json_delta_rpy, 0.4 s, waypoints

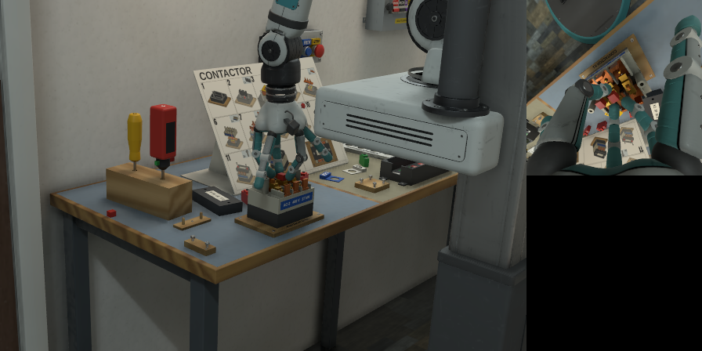R 402 5 108, -3 -5 -100, 100 1 -3, 24, tips 0 -20 147, 108 -35 134, 11 16 146, -11 16 146, -108 -35 133. Base. Camera -519 1077 548, 64 -71 -30, -73 -68 4

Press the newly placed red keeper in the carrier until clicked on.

{"arm": {"position": {"x": 0.6, "y": -0.5, "z": 15.1}, "rotation": {"roll": 0.2, "pitch": -0.3, "yaw": -0.5}, "thumb": {"thumb_x": 0.0, "thumb_y": -0.1, "thumb_z": 0.0}, "index": {"index_x": 5.0, "index_y": -2.0, "index_z": -5.0}, "middle": {"middle_x": 0.0, "middle_y": 0.2, "middle_z": 0.0}, "ring": {"ring_x": 0.1, "ring_y": -0.2, "ring_z": 0.0}, "little": {"little_x": -4.4, "little_y": -1.0, "little_z": -3.9}}, "base": {"forward": 0.0, "left": -0.1, "turn_left": 0.0}}
